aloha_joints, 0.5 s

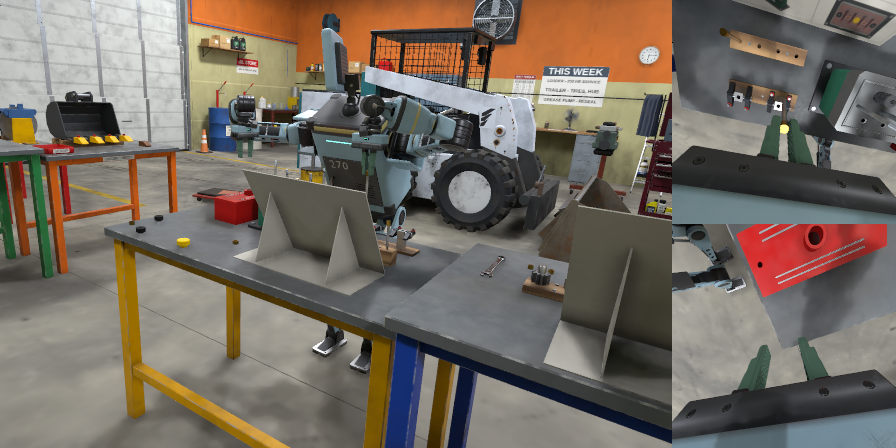R joints 105 73 -49 126 103 -114 -28, 377 -358 1007, 0 -1 -100, 99 -14 0, 40. L joints 140 55 -90 104 104 -104 51, 486 301 1037, 0 2 -100, 1 -100 -2, 12. Torso joints 363. Base. Camera 1785 1018 1269, -81 -52 -27, -55 83 6
[2.442, 0.964, -1.563, 1.813, 1.822, -1.813, 0.885, 0.11, 1.837, 1.282, -0.851, 2.204, 1.794, -1.993, -0.489, 0.36, 0.363, 0.000, 0.000, 0.000]

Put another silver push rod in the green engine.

[2.510, 0.677, -1.520, 1.821, 1.965, -1.796, 1.202, 0.00, 1.835, 1.282, -0.852, 2.204, 1.792, -1.992, -0.489, 0.36, 0.364, 0.000, 0.000, 0.000]
